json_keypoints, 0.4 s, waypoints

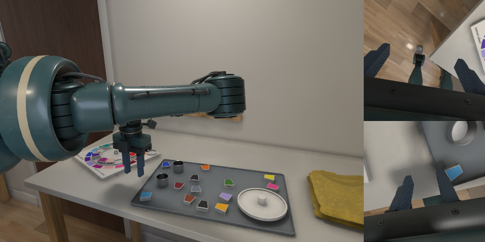R 302 -290 69, -4 1 -100, -47 -88 1, 39. L 499 161 221, 0 0 -100, 0 -100 0, 110. Base. Camera -356 -425 450, 95 -2 -32, -3 -100 -2
{"right": {"points": [306.9, -291.0, 188.6, 315.8, -263.6, 68.4, 288.1, -316.1, 69.1]}, "left": {"points": [498.6, 161.3, 341.5, 498.6, 96.2, 221.5, 498.6, 226.2, 221.5]}, "base": [0.0, 0.0, 0.000]}

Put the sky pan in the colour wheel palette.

{"right": {"points": [258.1, -329.1, 183.1, 254.3, -298.2, 63.4, 248.1, -357.3, 63.1]}, "left": {"points": [498.5, 161.2, 341.6, 498.6, 96.3, 221.6, 498.6, 226.3, 221.6]}, "base": [-0.1, 0.0, 0.000]}
